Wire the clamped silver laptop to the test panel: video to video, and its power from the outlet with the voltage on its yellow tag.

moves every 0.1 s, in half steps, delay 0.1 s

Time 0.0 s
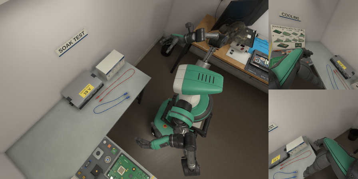C566 R559665403428562468481526595096t515488623i521606624m504606625r487607622l472604602e663673427 L519677266445558560574500567096t515512623i521394624m504394625r487393622l472396602e593722218

hold
R502496499 L502496499
R504486498e511484489 L504486498e503488497
R506474498501500502500e520466481 L506476498501500502500e506476493
R508462494e524452479 L507466495e511464491
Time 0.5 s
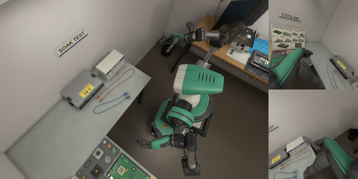C566 R559663403428562468481526595096t515488623i521606624m504606625r487607622l472604602e664672426 L520675266445558560574500567096t515512623i521394624m504394625r487393622l472396602e593721218

R507458497e522444480 L505458496e511454489
R504452498e521438478 L502450499e509444490
R500446500500500500500e518436475 L501446502500500500500e506440489
R500450500e516440481 L500452500e507446491
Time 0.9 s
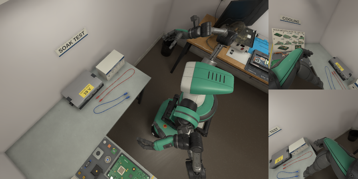C566 R560653402428562468480526595096t515488623i521606624m504606625r487607622l472604602e669660422 L521664265445557561574501567096t515512623i521394624m504394625r487393622l472396602e595711216

R501458502e515444485 L499458498e509450490
R501460502e514446488 L500460500e511452489
R500458500e512446487 L501458502e509450490
R500458500e512446487 L500456500e507450491
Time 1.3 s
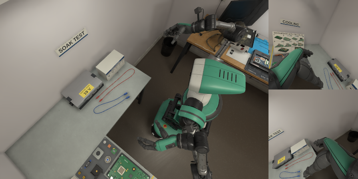C566 R560643402428562468480526595096t515488623i521606624m504606625r487607622l472604602e672647418 L521655265445557561574501567096t515512623i521394624m504394625r487393622l472396602e596699214

R500460500e512446487 L500460500e510452492
R498460501e510448487 L500460500e510452492
R500462500e510450487 L498460501e508452493
R499464503e509450490 L498462501e508454493
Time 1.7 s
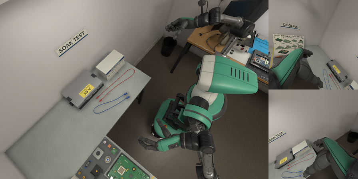C566 R560634402428562468480526595096t515488623i521606624m504606625r487607622l472604602e674636415 L521646265445557560574501567096t515512623i521394624m504394625r487393622l472396602e598688212

R499460503e509450490 L499462503e505454491
R500462500e509450490 L500462500e508454493
R500462500e508450488 L500460500e508452493
R498462501e506450489 L500460500e506452493
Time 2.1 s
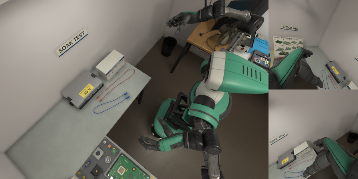C566 R560626402428562468480526595096t515488623i521606624m504606625r487607622l472604602e676625412 L521637265445558560574501567096t515512623i521394624m504394625r487393622l472396602e599678210

R498458501e504450490 L498458501e502450495
R499462503e504450490 L496460501e504452494
R499460503e504450490 L496460501e504450494
R498460501e503450490 L499460503e504450494
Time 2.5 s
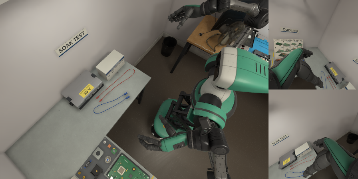C566 R560617402428562468480526595096t515488623i521606624m504606625r487607622l472604602e677614410 L520629265445557560574501567096t515512623i521394624m504394625r487393622l472396602e600667209

R498460501e503450490 L498460501499500498500e504450494
R497466503499500498500e501452493 L498462501e507452495
R497470503e501456497 L498468501e510456494
R496480501e501466502 L497480503e511466496
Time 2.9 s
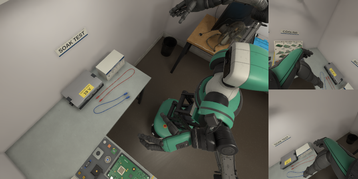C566 R559609403429562468480526594096t515488623i521606624m504606625r487607622l472604602e678603408 L520620266445558560574500567096t515512623i521394624m504394625r487393622l472396602e601656208

R498490501e501482502 L499488503e507480497
R498498501 L498496501e504492500
hold
hold
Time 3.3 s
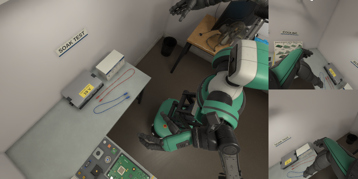C566 R559607403429562468480526594096t515488623i521606624m504606625r487607622l472604602e678598409 L519619266445558560574500567096t515512623i521394624m504394625r487393622l472396602e603651207

hold
hold
B501501500
B506504502
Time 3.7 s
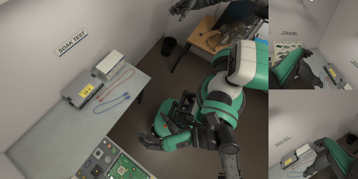C566 R558607403429562468480526595096t515488623i521606624m504606625r487607622l472604602e678599408 L519618266445558560574500567096t515512623i521394624m504394625r487393622l472396602e603652207

B514510504
B522516507
B528521509
B533524511
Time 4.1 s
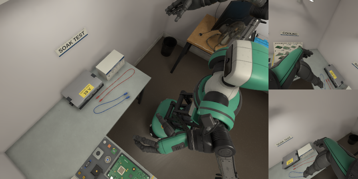C566 R550607401429562467479526594096t515488623i521606624m504606625r487607622l472604602e670599408 L513618263444558559573501568096t515512623i521394624m504394625r487393622l472396602e598652206

B538527512
B541530513
B543532513
B543532513
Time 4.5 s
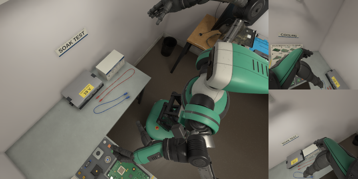C566 R526607395430562464475526593096t515488623i521606624m504606625r487607622l472604602e647599407 L494618256442558557571500571096t515512623i521394624m504394625r487393622l472396602e583652202

B542531513
B540529513
B537527512
B532523510
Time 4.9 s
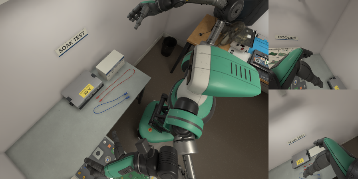C566 R500607386432562462472526592096t515488623i521606624m504606625r487607622l472604602e621599404 L473619247440558555568500574096t515512623i521394624m504394625r487393622l472396602e565652197

B525519508
B519514506
B512508504
hold
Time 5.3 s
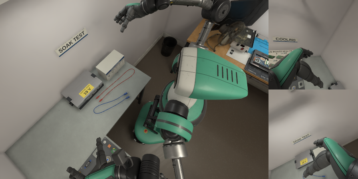C566 R486607382433562460470526592096t515488623i521606624m504606625r487607622l472604602e605599401 L462619241439558554566500575096t515512623i521394624m504394625r487393622l472396602e554652193

hold
hold
R504498501 L504498501
hold
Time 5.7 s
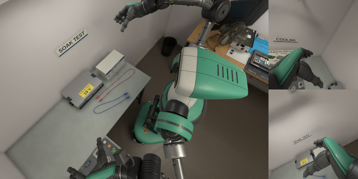C566 R487607382432562460470526592096t515488623i521606624m504606625r487607622l472604602e604599401 L464618242439558554566500575096t515512623i521394624m504394625r487393622l472396602e553652193

hold
hold
hold
hold
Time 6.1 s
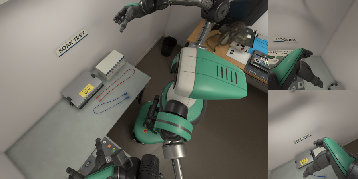C566 R486607382433562460470526592096t515488623i521606624m504606625r487607622l472604602e604599401 L462619241439558554566500575096t515512623i521394624m504394625r487393622l472396602e553652193

hold
E499503
E496520
E491550
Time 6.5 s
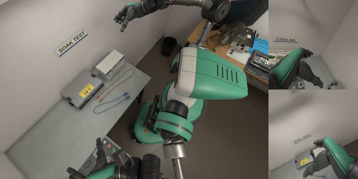C566 R486607382433562460470526592096t515488623i521606624m504606625r487607622l472604602e604599401 L463618242439558554566500575096t515512623i521394624m504394625r487393622l472396602e553652193

E485584
E479612
E476626
E477624
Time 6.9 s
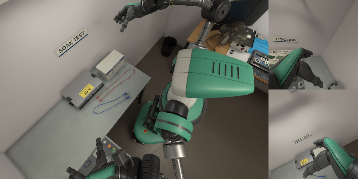C566 R486607382433562460470526592096t515488623i521606624m504606625r487607622l472604602e604599401 L463618242439558554566500575096t515512623i521394624m504394625r487393622l472396602e553652193

E481605
E487572
hold
hold
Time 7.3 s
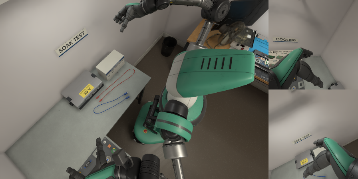C566 R486607382433562460470526592096t515488623i521606624m504606625r487607622l472604602e604599401 L463618242439558554566500575096t515512623i521394624m504394625r487393622l472396602e553652193

hold
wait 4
Rm500498500
Ri498500500m500481499r500489501l500498501
Ri496500500m500456485r500458494l502476507
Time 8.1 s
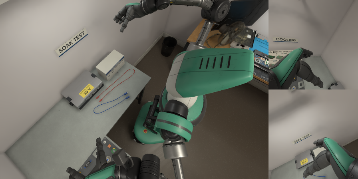C566 R486607382433562460470526592096t515488623i521606624m504606625r487607622l472604602e604599401 L463618242439558554566500575096t515512623i521394624m504394625r487393622l472396602e553652193

Ri495500500m502445462r502437467l506446496
Rm502458456r503449447l507439468
Ri498500500m502482469r502476456l504462454
Rr501496479l502489463
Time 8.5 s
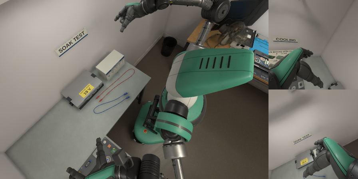C566 R486607382433562460470526592074t515488623i516605624m505548591r489543591l477550598e604599401 L463618242439558554566500575096t515512623i521394624m504394625r487393622l472396602e553652193

Rm500499494l500500483
Rm500500495r500501495l501500494
Rr500501496
Rr500500498 Li501500500r500511501l500502501
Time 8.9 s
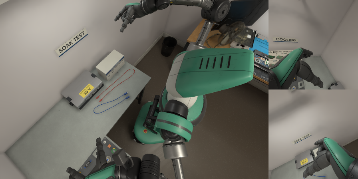C566 R486607382433562460470526592072t515488623i516605624m506543576r490540569l479539560e604599401 L463618242439558554566500575096t515512623i521394624m504394625r487393622l472396602e553652193

Rr500500499 Li502500500m501500500r500542494l502524507
Li502500500m502500500r502564467l506554496
Lr503551448l507561468
Ll505539455
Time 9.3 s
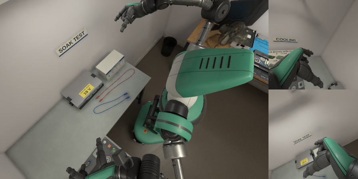C566 R486607382433562460470526592072t515488623i516605624m506544574r490540566l479539559e604599401 L463618242439558554566500575096t515512623i523395624m505394625r488437614l474423609e553652193

Lr501504479l501511465
Ll500499483
Li501502501r500499495
R504504505t500506501i500495501 Lt500494501i501509501m500506500l501500497
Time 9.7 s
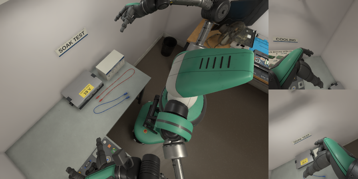C566 R486607382433562460470526592072t515488623i516605624m506544574r490540566l479539559e604599401 L463618242439558554566500575096t515512623i523394624m506394625r490461571l478461564e553652193

R511510515t500511501i500489501e503516527 Lt500489501i500514501m500512500
R522520530502498499500t500511501i500489501e507534554 Lt500489501i500512500m500512500r500500499
R532530547504496498500t500510500i499488496e516548565 Lt500488500i500510500m500512500
R545542566504494498500t500510494i500487487e534560566 Lt500487500i500511500m500512500
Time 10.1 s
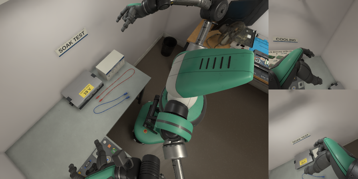C566 R488609385433562460469526592057t515498624i516595625m506544574r490540566l479539559e605602407 L463618241439558554566500575081t515502624i524408626m506404625r490459566l479461560e553652193

R555552579505494498500t500512486i501486483e549574566 Lt500487500i500512500m500512500
R563562588505494498500t500512483i501489487 Lt500487500i500511500m500512500
R565568591506492495500t501509487i501490494 Lt500489500i500512500m500512500
R562574590506490495500t501511494i501490499 Lt500490500i500512500m500512500
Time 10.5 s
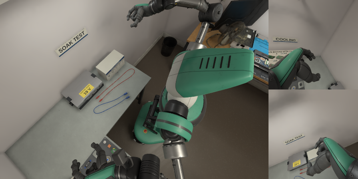C566 R500620401435564459466523591033t516512612i516577609m506544574r490540566l479539559e614619422 L463618242439558554566500575052t515487624i524421626m506419625r490460566l479461560e553652193

R558580586508492494500t501510498i501489500 Lt500491500i500511500m500512500
R549590576508490494500t501512500i501495500 Lt500491500i500506500m500505500
R540598565511488495500t501508500i501495500e456702539 Lt500492500i500504500m500505500
R525608546513488494500e450688511 Lt500497500m501503500
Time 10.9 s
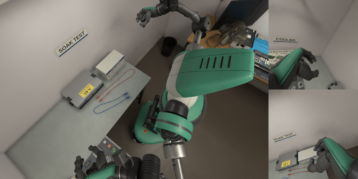C566 R513638420440568458459519589015t517525607i517566608m506544574r490540566l479539559e618653435 L463618242439558554566500575027t515476624i524435626m506433625r490460566l479461560e553652193

R510616528512490492500t500500498i501491497m500500499r500500499l500500499 Lm500501500
R495614502512488492500t500496500i500499500m501500500r500500499l500500501 Lt501491497i499505498m500505498r500500498l500500498
R479614477512488492500t500501500m500500501r500501500l500500501 Lt500498500i500500499m500501500r500500499l500500499
R462606458510488493500t501509497i501494497m500500499r500500499l500501499 Lt500494499i500503499m500504499
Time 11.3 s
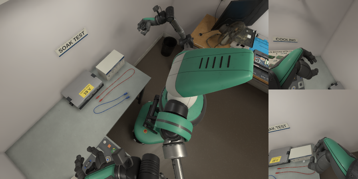C566 R515662426446574459452513586009t517528606i518560607m506544574r490540566l479539559e610688434 L463618242439558554566500575019t515471624i524437625m506435625r490460566l479461560e553652193

R448600442508490494500t500502500i500502500m499500500r500500501l500501500 Lt501490497i499504499m500505498r500500497l500500498
R440592430509490496500t500500501e498492505 Lt500502501i500498501m500499501r500500501l500500501
R437584423509490496500i499505502m500500501r500500501l500500501e481472517 Lm500497501
R438574425507492497500e461474520
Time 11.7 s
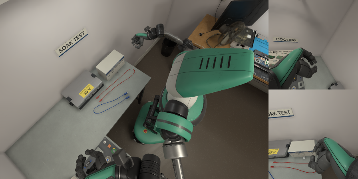C566 R505684415453579460445509583006t518532606i518562607m506543574r490540566l479540559e611692432 L463618242439558554566500575007t516462622i523441624m506440624r490460564l479461558e553652193

R442566429505494498500e438508508
R442562429504494498500
R435564424505494498500
R429568415506492499500
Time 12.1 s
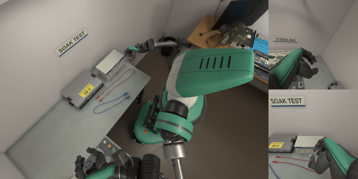C566 R493700399457582461440507580008t518531607i518563608m506543574r490540566l478539560e598694433 L463618242439558554566500575018t515470625i523436625m506436625r490460566l479461560e553652193

R428570412506492499500
R427570410507492497500e410558441
R428570412507492497500
R428572412508492499500e419526446
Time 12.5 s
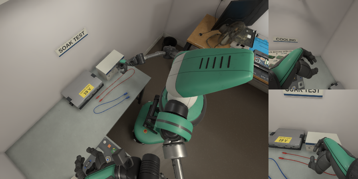C566 R477715380461584463435504576008t518531607i518563608m506543574r490540566l478539560e577707423 L463618242439558554566500575018t515470625i523436625m506436625r490460566l479461560e553652193

R428574412506494499500e419498462
R428574416505494498500e414476470
R429572424505494498500e414464470
R432574432505494498500e420468463
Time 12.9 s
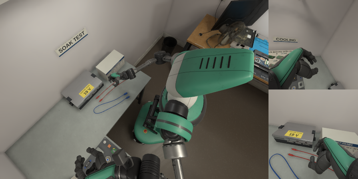C566 R463729362465587465432502573008t518531607i518563608m506543574r490540566l478539560e559708413 L463618242439558554566500575018t515470625i523436625m506436625r490460566l479461560e553652193

R438572449504494498500e436476460
R446568467504496498500e452484462
R457556486e469492470
R470546500500500500500e482496480
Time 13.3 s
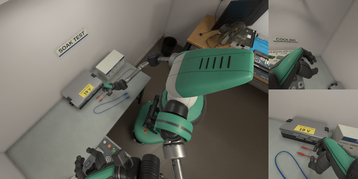C566 R448746347468589467427500569008t518531607i518563608m506543574r490540566l478539560e544703405 L463618241439558554566500575018t515470625i523436625m506436625r490460566l479461560e553652193

R480534509e490494491
R489520509e493492499
R496510506
hold
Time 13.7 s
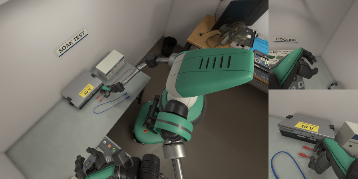C566 R443754348469589467427499569008t518531607i518563608m506543574r490540566l478539560e541702402 L463618242439558554566500575018t515470625i523436625m506436625r490460566l479461560e553652193

hold
R496506495
R490512487e485492487
R483518477499500498500e475484478
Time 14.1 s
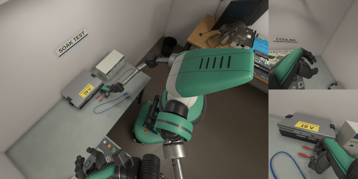C566 R442755347468589467427500569008t518531607i518563608m506543574r490540566l478539560e541702401 L463618242439558554566500575018t515470625i523436625m506436625r490460566l479461560e553652193

R479522472e471484469
R481526473e473486468
R487526480e477486473
R491524489e484490479
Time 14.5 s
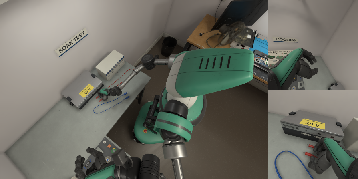C566 R438761341469589467427500569008t518531607i518563608m506543574r490540566l478539560e535699395 L463618241439558554566500575018t515470625i523436625m506436625r490460566l479461560e553652193

R493520494e490494483
R496516495e492494486
R497512497e492494492
Re496496495
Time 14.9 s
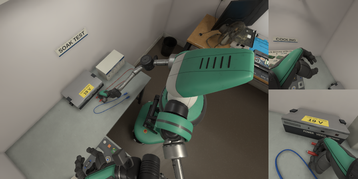C566 R437765340469589467428500569008t518531607i518563608m506543574r490540566l478539560e533697392 L463618242439558554566500575018t515470625i523436625m506436625r490460566l479461560e553652193

Rt500499500
hold
hold
hold
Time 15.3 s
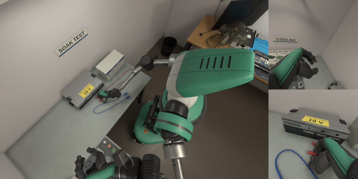C566 R437765340469589467427500569008t518531606i518563607m506543574r490540566l478539560e532696391 L463618242439558554566500575018t515470625i523436625m506436625r490460566l479461560e553652193

Rt499499501
Rt499504501i500496501
hold
Ri501495500
Rt500503500i501495500
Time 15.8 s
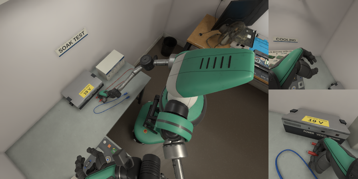C566 R437765340469589467427500569005t518533606i518561608m506543574r490540566l478539560e532696391 L463618242439558554566500575018t515470625i523436625m506436625r490460566l479461560e553652193

Ri501495500
Rt500502500i500497500
Rt500500499i500498499r500500499
Rt500503498i500496497m500500497r500500497l501500498
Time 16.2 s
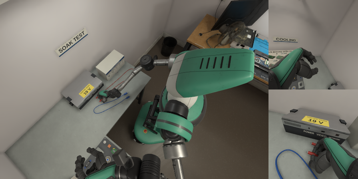C566 R437765340469589467427500569000t518535606i519557608m506543574r490540566l478539560e532696391 L463618242439558554566500575018t515470625i523436625m506436625r490460566l479461560e553652192

Rt500505497i501494496
Rt500506498m500500497r500500497l501500497
Ri501494498m500500497r500500497
Rm500500497r500500497l501500498
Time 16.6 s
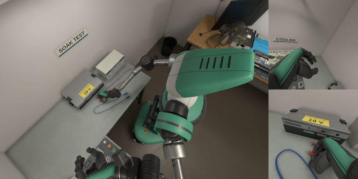C566 R437765340469589467427500569000t518535605i519556607m506543571r490540564l479540558e532696391 L463618241439558554566500575018t515470625i523436625m506436625r490460566l479461560e553652192

Rm500500497r500500497l500500498
hold
Rm500500497r500500497l500500498
R501500502t501509496i502492496m500500497l500501498
R501494502t501510495i502491495m500500497r500501498l500501498
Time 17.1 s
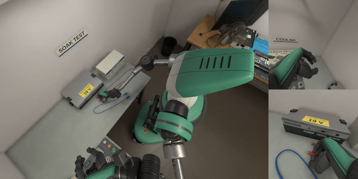C566 R437765340469589467427500569000t518535606i519555607m506544567r490540559l479540554e532696391 L463618242439558554566500575018t515470625i523436625m506436625r490460566l479461560e553652193

R500484500499502498500t501511495i502490494m500501497r500501498l500501498
R498474501497504497500t500508497i500492496l500501498
R496468500493510494500t500505498i499495497r499501499
R495466498487518490500m500501499l500501499
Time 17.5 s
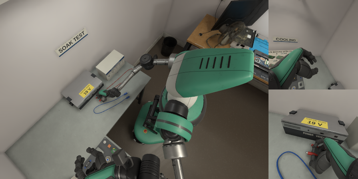C566 R437761340470589466429503571000t517535606i520555608m506545563r490541557l478541552e532695392 L463618242439558554566500575018t515470625i523436625m506436625r490460566l479461560e553652193

R493470494480526485500r499502499
R489476496473536479500
R488480497468542477500
R489484496464544479500
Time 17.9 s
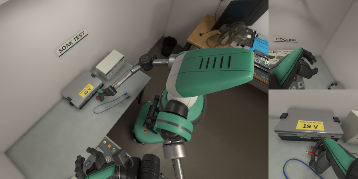C566 R435755339472586458448524582000t517535606i519555608m506545562r490543556l478542551e530693389 L463618242439558554566500575018t515470625i523436625m506436625r490460566l479461560e553652193

R489486496461546482500t502506497i501494497
R489486496459546486500
R491488495458544490500t501505497i500495497e497496497
R493490494457544493500t501506497i500494497
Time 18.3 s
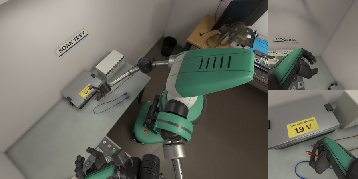C566 R433752337467577445478550584000t518535606i520555608m506545562r490543556l478542551e528693384 L463618242439558554566500575018t515470625i523436625m506436625r490460566l479461560e553652193

R493492494457546497500t500505498
R493494494456546500500t501505498i501495498
R495496494458544504500i501495497
R494496492458544508500
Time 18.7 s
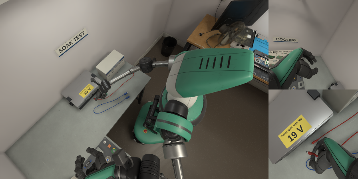C566 R430750335449559437506575566000t518535606i519555608m506545562r490543556l478542551e529695385 L463618242439558554566500575018t515470625i523436625m506436625r490460566l479461560e553652193

R493498490457544512500
R495500489459546516500
R497500488463542516500
R495500489468536516500t500506497i501494497
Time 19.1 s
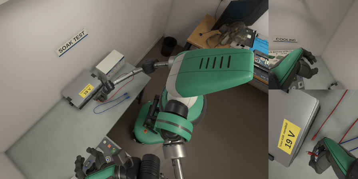C566 R428748334422532447517593532000t518535606i519555608m506545562r490543556l478542551e535702388 L463618242439558554566500575018t515470625i523436625m506436625r490460566l479461560e553652192

R496500491475528513500t500505498e515520500
R498502495484518509500t500506497e506506504
R499500498492510506500t500505498
hold
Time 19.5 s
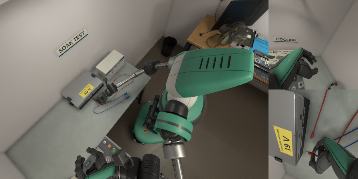C566 R426748332411517458512598514000t518535606i519555608m506545562r490543556l478542551e538707388 L463618242439558554566500575018t515470625i523436625m506436625r490460566l479461560e553652193

hold
R500500500
hold
R496500502503500497500
